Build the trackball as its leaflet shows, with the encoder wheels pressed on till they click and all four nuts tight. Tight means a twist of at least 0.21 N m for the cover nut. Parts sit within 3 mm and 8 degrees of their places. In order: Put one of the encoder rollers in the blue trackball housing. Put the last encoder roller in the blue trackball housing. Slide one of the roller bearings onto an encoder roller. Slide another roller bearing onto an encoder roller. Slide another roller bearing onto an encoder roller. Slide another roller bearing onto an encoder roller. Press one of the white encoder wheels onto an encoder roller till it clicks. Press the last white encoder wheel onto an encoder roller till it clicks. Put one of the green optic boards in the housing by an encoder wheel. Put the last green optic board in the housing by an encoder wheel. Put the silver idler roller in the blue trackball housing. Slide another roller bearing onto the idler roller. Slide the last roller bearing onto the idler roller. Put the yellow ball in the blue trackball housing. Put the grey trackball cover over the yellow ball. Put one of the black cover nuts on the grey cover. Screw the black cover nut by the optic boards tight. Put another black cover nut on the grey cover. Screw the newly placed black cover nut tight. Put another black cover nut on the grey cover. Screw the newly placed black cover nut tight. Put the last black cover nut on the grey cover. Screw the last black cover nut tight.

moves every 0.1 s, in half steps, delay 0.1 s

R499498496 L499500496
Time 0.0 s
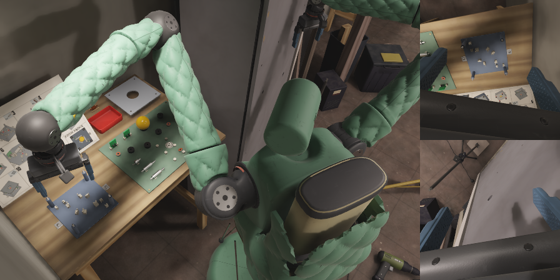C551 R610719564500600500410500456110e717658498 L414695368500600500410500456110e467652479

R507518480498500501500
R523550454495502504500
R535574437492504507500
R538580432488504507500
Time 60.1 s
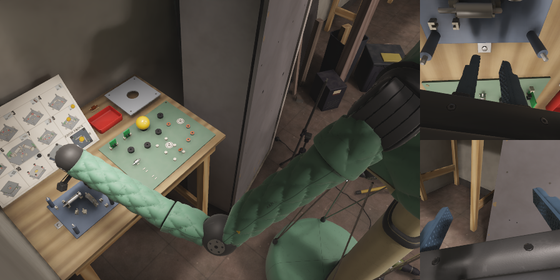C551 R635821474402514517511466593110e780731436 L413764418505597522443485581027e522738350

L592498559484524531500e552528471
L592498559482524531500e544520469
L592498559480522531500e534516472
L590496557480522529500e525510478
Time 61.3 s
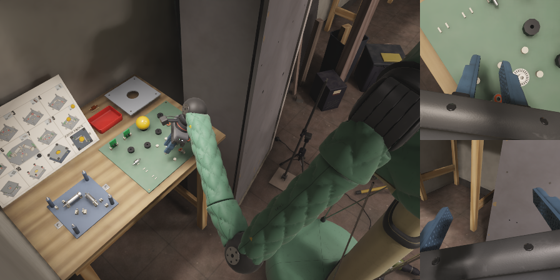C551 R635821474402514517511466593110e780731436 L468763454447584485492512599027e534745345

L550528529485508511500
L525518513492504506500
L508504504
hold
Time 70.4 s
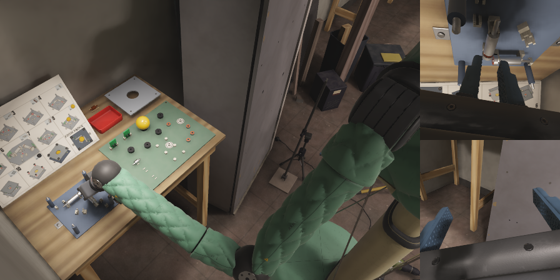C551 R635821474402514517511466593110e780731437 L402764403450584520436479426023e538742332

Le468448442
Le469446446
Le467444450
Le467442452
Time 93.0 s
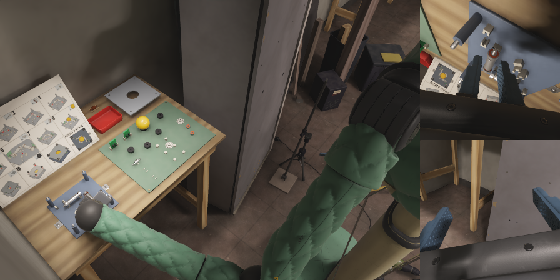C551 R635821474402514517511466593110e780731437 L413762394476577559442538428028e542737317

L562428560516470471500
L564426562518468469500
L562430560518468469500
L564434564520468467500
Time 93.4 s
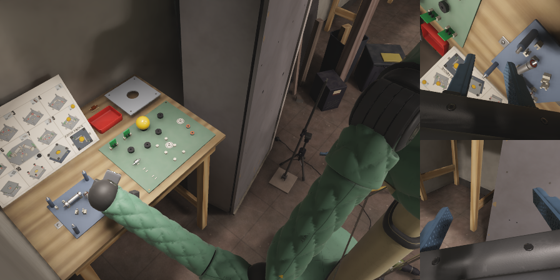C551 R635821474402514517511466593110e780731437 L426747407479574563471557423040e547743323

L564448570520468465500
L567460578520466461500e528542566
L567474582522464459500
L569486588521464457500
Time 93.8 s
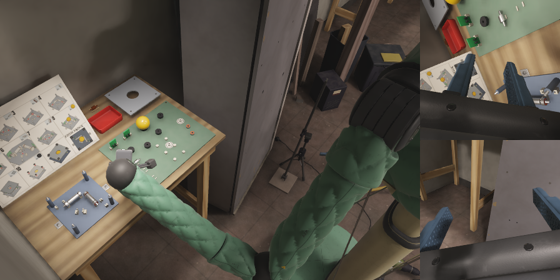C551 R635821474402514517511466593110e780731437 L437739421481571568503570429040e551748331

L565492590519464457500
L564494592519464455500
L560494591519466455500
L558496593519468455500e544536608
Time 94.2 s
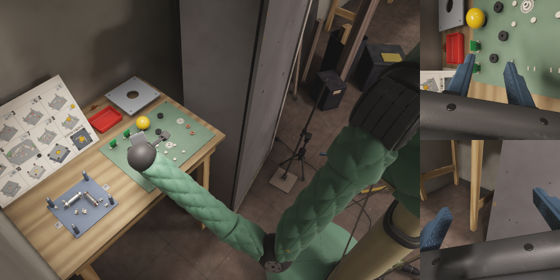C551 R635821474402514517511466593110e780731437 L451738440485566574544571445040e559758349

L554496595519468453500
L554500599517468453500
L550508595515470455500
L546522593515472455500
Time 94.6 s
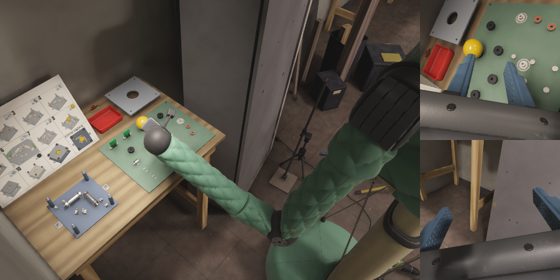C551 R635821474402514517511466593110e780731436 L462738461488560579576556468040e569764372

L541536590513474457500
L537550586512476459500
L531560580512478461500
L529564578512480463500
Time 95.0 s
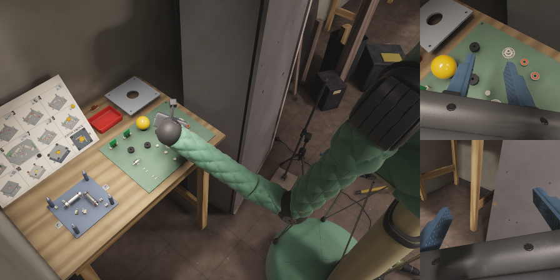C551 R635821474402514517511466593110e780731436 L471749482492555583596527491040e585766397

L529564576510482465500
L526566573510482465500
L519564555506486474500e534494540
L514562535505490484500e513502491
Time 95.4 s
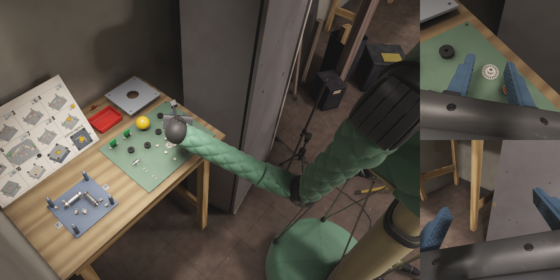C551 R635821475402514516511466593110e780731436 L476764497494551586600504504040e595765410

L507538512502494492500e500506474
L500512498
hold
hold
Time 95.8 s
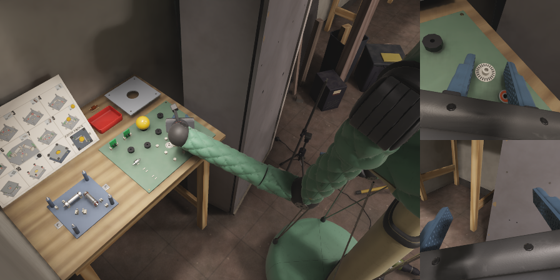C551 R635821474402514517511466593110e780731436 L477769499494550586600500507040e595766407

L502498498
hold
L500498496
L498500494
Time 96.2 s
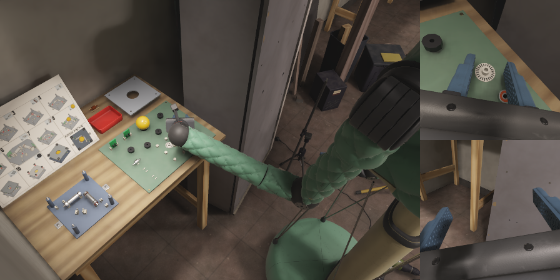C551 R635821475402514517511466593110e780731436 L477769499494550586600500507040e595766407

hold
hold
hold
L500516506
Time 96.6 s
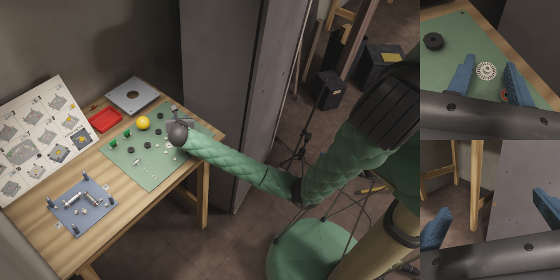C551 R635821474402514517511466593110e780731436 L477770499494550586600500507040e595766407

L501532514
L501526510
L500512504
hold
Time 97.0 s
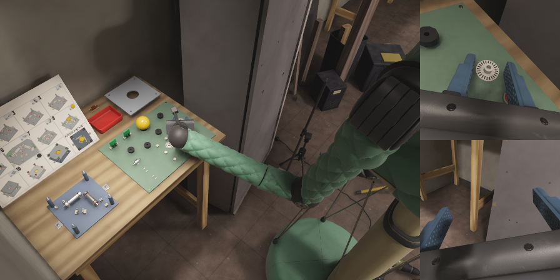C551 R635821474402514516511466593110e780731436 L476775501494550586600500507040e595766407

L500500498
hold
hold
L500500498500500500460
hold
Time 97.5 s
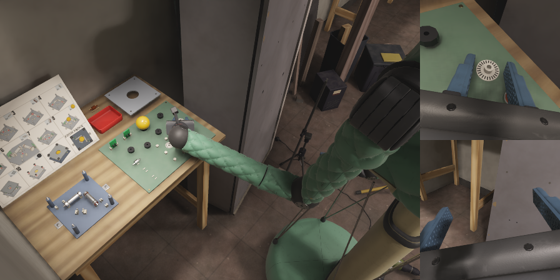C551 R635821474402514517511466593110e780731436 L477775501494550586600500507040e595766407

hold
hold
L500488498
L500468498
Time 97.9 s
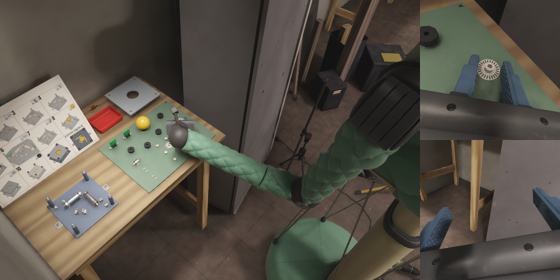C551 R635821474402514517511466593110e780731436 L477774501494550586600500507030e595766407

L487450483496500504500
L463448456487500513500
L442452433479500519500
L429462420475502524500
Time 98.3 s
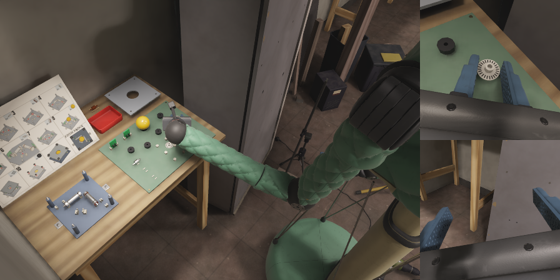C551 R635821475402514516511466593110e780731436 L470765494490557582599509507030e588766403

L423470414473502524500
L423476414473500524500
L423480414471500524500
L425484416471502524500
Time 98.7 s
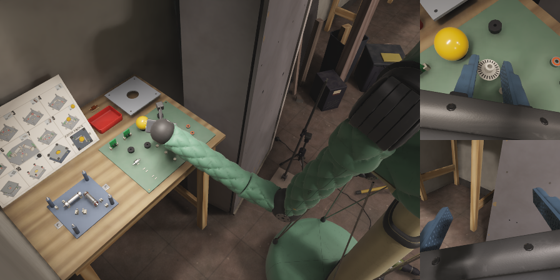C551 R635821474402514517511466593110e780731436 L453760476479569569596527502030e573765391

L427490414469504522500e430484432
L427496412469504522500e432482430
L425498412469504520500e436478434
L425500414469504520500e438476440
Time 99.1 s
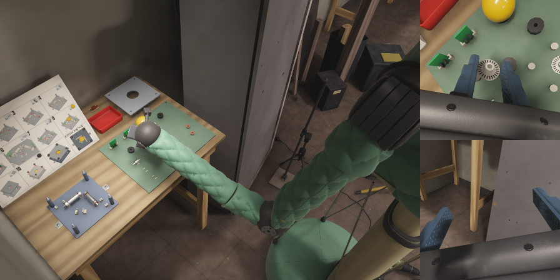C551 R635821474402514517511466593110e780731436 L437759458469579553591541491030e559761377

L425498412467504520500e438472438
L427500414467504518500e440470439
L427496414467504516500e438466442
L427496412465506514500
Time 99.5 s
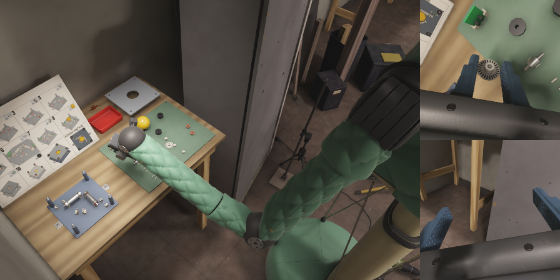C551 R635821474402514517511466593110e780731436 L422760441461585536585548479030e549757367

L429498414465506514500
L427498412465506514500
L429500414465506512500e445458449
L427502412463506510500e443452449
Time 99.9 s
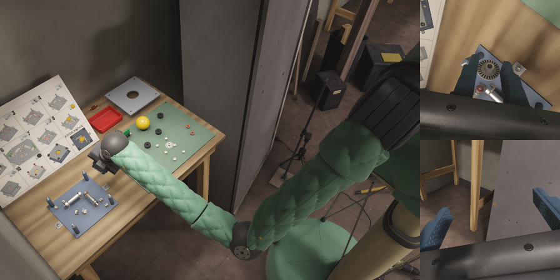C551 R635821474402514517511466593110e780731436 L404760420453587513578548460030e534746352

L429506414464506508500e447454459
L429506414464506506500e450454465
L442506427468506506500e458460474
L454504443476504505500e469470482
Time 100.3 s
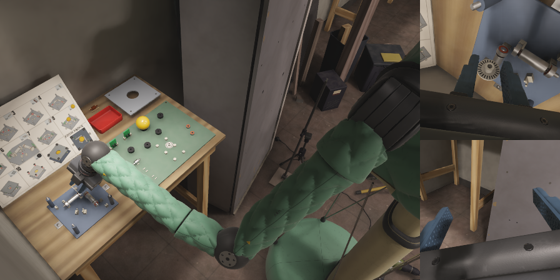C551 R635821474402514517511466593110e780731436 L388763403449586493574540445030e524737344

L465504454480502503500e475476487
L467502458482502503500
L474514466486502503500
L480534475490502503500
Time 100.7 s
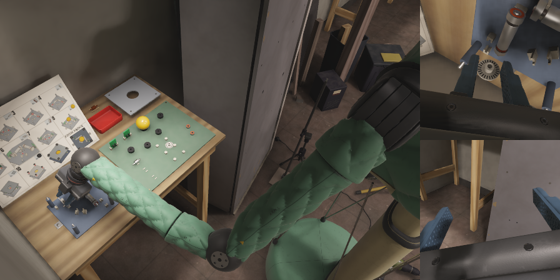C551 R635821474402514517511466593110e780731437 L381765394447583484572534440030e520733342

L491536487494502502500
hold
L502500498
hold
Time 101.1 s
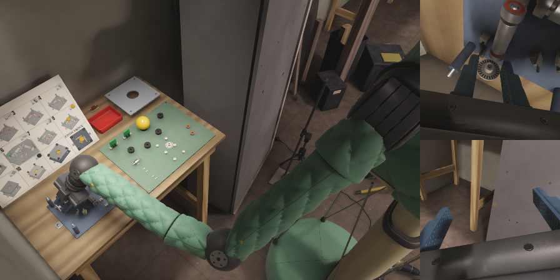C551 R635821474402514517511466593110e780731437 L379771392446582481571533438030e519733342

hold
hold
L504494502
L504494504
hold
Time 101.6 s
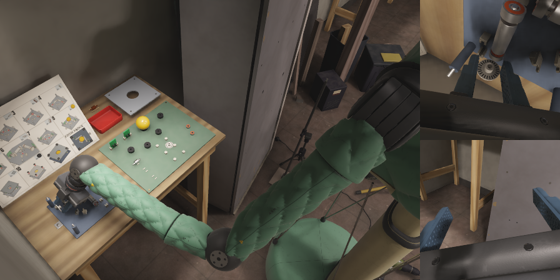C551 R635821474402514517511466593110e780731436 L379771392446582481571533438030e519733342

L502494502
hold
hold
L504502498
L506508498498500500500
